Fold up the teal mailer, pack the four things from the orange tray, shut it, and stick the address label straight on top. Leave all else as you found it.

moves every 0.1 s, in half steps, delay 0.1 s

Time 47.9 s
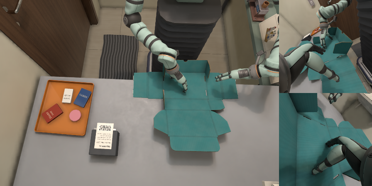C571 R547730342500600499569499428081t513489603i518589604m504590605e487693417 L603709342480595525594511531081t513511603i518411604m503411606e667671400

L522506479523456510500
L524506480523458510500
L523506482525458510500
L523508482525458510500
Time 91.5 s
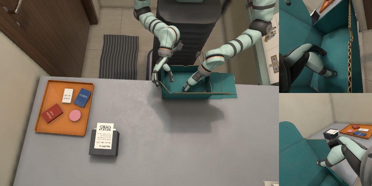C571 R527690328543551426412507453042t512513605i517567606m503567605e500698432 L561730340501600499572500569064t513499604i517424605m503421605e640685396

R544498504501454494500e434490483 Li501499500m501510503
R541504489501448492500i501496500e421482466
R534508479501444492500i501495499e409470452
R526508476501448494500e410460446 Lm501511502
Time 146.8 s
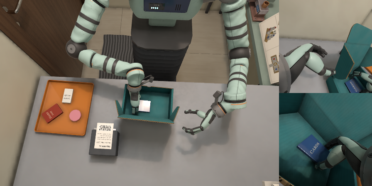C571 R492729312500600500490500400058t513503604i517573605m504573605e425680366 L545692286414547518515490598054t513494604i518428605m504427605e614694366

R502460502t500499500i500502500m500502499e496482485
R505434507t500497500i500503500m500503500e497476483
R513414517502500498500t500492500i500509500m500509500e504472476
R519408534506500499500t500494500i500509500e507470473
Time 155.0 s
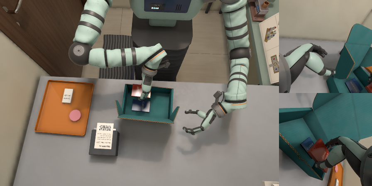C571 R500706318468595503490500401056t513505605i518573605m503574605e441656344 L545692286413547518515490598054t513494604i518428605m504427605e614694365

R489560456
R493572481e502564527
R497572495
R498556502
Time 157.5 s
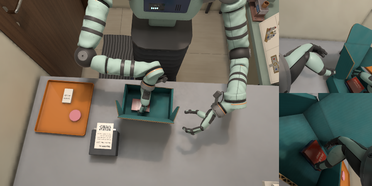C571 R498719312470595503490500401064t513501605i518577605m503578605e441669349 L545692286414547518515490598054t513494604i518428605m504427605e614694365

R494424558502500500500t500490499i500508500m500510500e487450483
R485450589504500499500i500506499m500506500e482440485
R456474590513502498500e453454504
R418488565527502495500e407484543
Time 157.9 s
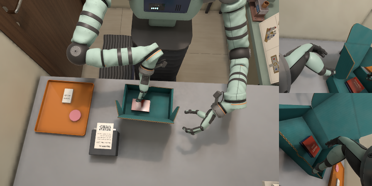C571 R494705329471596506490503401081t513490603i518588604m503589605e434656347 L545692286414547518515490598054t513494604i518428605m504427605e614694365

R392496538537502488500
R379498522539502486500
R374500513535500488500
R377502505522500490500e408486610
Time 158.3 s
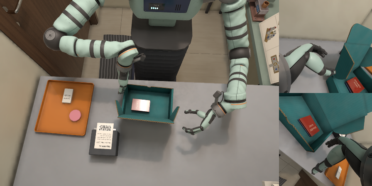C571 R469705335481593532491531405081t513490603i518589604m503590606e408654367 L545692286414547518515490598054t513494604i518428605m504427605e614694365

R381506498506500489500
R382508490492500490500
R381508484481500491500
R381510482475502492500
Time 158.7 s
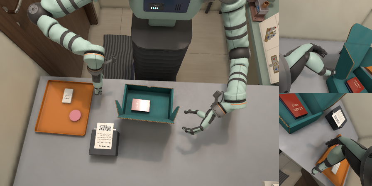C571 R446707333488594531493530405081t513490603i518589604m503590605e396650386 L545692286414547518515490598054t513494604i518428605m504427605e614694365

R383512482475502492500
R385512482475500490500
R387514483473500489500
R391518483475502492500
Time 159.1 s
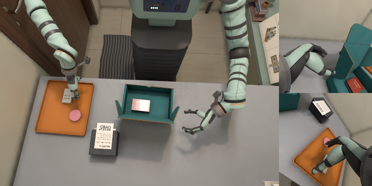C571 R416710328496599510494510401081t513490603i518589604m503590605e390636409 L545692286414547518515490598054t513494604i518428605m504427605e614694365

R413530487481502493500
R449548491487500496500
R478550496
R494532501
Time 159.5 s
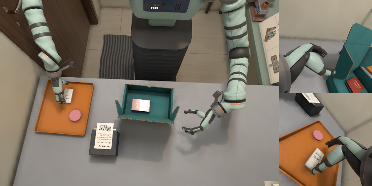C571 R402720325500600501494501400081t513490603i518589604m503590605e390640411 L544692286414547518515490598054t513494604i518428605m504427605e614694365

R500512502498502500500
hold
R504498501
hold
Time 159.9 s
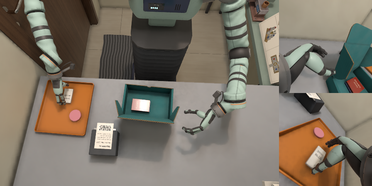C571 R402722325500600500494500400081t513490603i518589604m503590605e390642411 L545692286414547518515490598054t513494604i518428605m504427605e614694365

hold
R502496502
hold
R502502502
R502508502500498500500
R502518502
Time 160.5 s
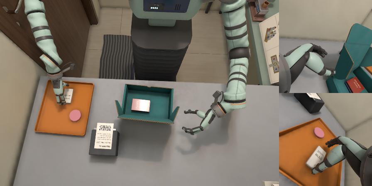C571 R402723325500600500494500400081t513490603i518589604m503590605e390643411 L544692286414547518515490598054t513494604i518428605m504427605e614694365

R504524501
R502524500
R502518502
R504508503
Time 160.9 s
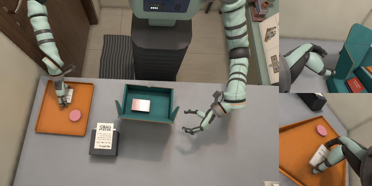C571 R402728325500600500494500400081t513490603i518589604m503590605e390648411 L544692286414547518515490598054t513494604i518428605m504427605e614694365

R502500502
hold
hold
R502496502t499507501i500497501m500497500
Rt499509501i500495501m500495500
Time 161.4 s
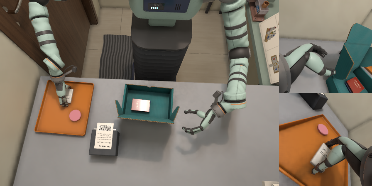C571 R402729325500600500494500400081t513490603i518589604m503590605e390648411 L545692286414547518515490598054t513494604i518428605m504427605e614694365

hold
Rt500501500m500495500
Ri500500501m500495500
Rt500505501i500496501m500499500
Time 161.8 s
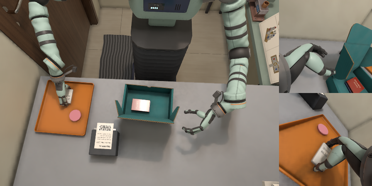C571 R402729325500600500494500400077t513495604i518586605m503585605e390648411 L544692286414547518515490598054t513494604i518428605m504427605e614694365

Rt500515502i500491502m500498501
Rt501523501i499486502m500496500
R502492502t501525500i499485502m500493500
R502466502
R504436501t501523500
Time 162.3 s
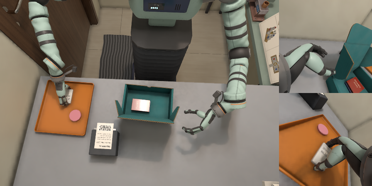C571 R402729325500600500494500400074t513498605i518585605m503585605e390648411 L544692286414547518515490598054t513494604i518428605m504427605e614694365

R514414502502500500500
R531406507506502499500
R566430515514502498500
R600460519521500497500
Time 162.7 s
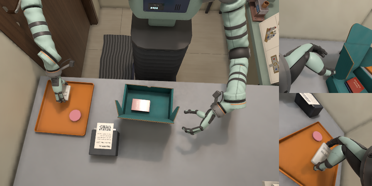C571 R407711326500600503493503400074t513498605i518584605m503585605e390632411 L544692286414547518515490598054t513494604i518428605m504427605e614694365

R616478522525500498500
R620486523525502496500
R622488523525502496500
R622488523525502498500
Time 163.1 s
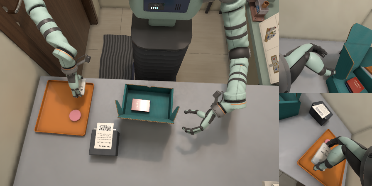C571 R432707331502598521492521403074t513498605i518584605m503585605e391641402 L544692286414547518515490598054t513494604i518428605m504427605e614694365

R622488521523500498500
R623488519519500497500
R622490511
R621494503498500500500
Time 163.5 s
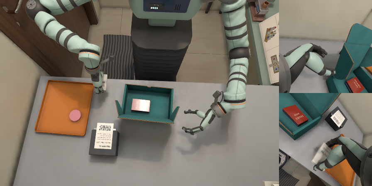C571 R458705336503593535492536407074t513498605i518584605m503585605e398653382 L545692286414547518515490598054t513494604i518428605m504427605e614694365

R622496497486502502500
R621496492479502503500t500523500
R618496486478500500500e592540416
R608498476476500500500e595536429
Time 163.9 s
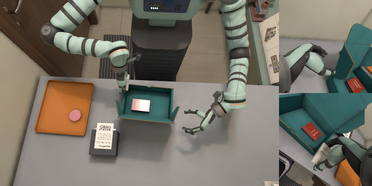C571 R482705334502596527491527404074t513498605i518585605m503585605e411659366 L545692286414547518515490598054t513494604i518428605m504427605e614694365

R574500448473502502500e571530455
R536504421473502502500e544526481
R510522420478500500500e520528501
R495542434482500499500
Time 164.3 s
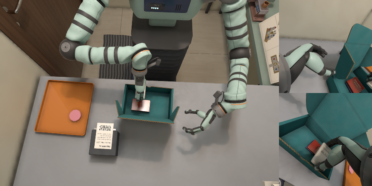C571 R499706322500600508490508401074t512498605i518585605m503585605e427665354 L545692286414547518515490598054t513494604i518428605m504427605e614694365

R492560464
R494570489496500499500
R496556499
R495534503
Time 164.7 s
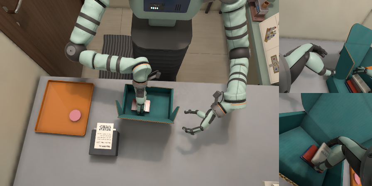C571 R499718312500600501490501400074t512498604i518585605m503585605e429673357 L545692286414547518515490598054t513494604i518428605m504427605e614694366

R495516503
hold
hold
hold
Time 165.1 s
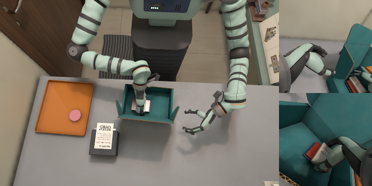C571 R498723312500600500490500400074t512498604i518585605m503585605e429675359 L545692286414547518515490598054t513494604i518428605m504427605e614694366

R498494502t500517501i500488502m500494501
Rt500506501i500496501m500498500
R500492502t500499500i500501500m500501500
R500484502t500499500
R499460504t500499500i500502500m500502500
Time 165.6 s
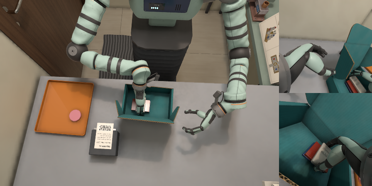C571 R498722312500600500490500400077t512496604i518586605m503586605e429675359 L545692286414547518515490598054t513494604i518428605m504427605e614694366

R500436510t500499500i500502500m500503500e495472483
R500428536506500499500t501494499i500503499m500504500e491466484
R493430566514500498500
R471450584525500498500m500501500
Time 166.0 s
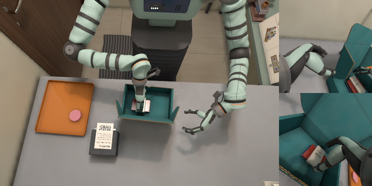C571 R498711316501600502490502400081t512494604i518588605m503589605e427670357 L545692286414547518515490598054t513494604i518428605m504427605e614694365

R442476587533500500500
R410490564533502498500
R382496535531502497500
R372500514527502498500
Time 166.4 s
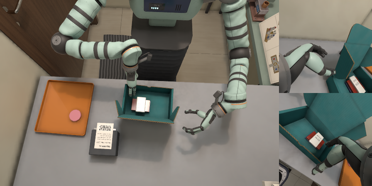C571 R483704333503597524490525404081t513490603i518588605m503590605e409659368 L545692286414547518515490598054t513494604i518428605m504427605e614694365

R372502498520502499500e430462587
R381506473506502501500e450476577
R389508448491502503500
R396510433481502505500
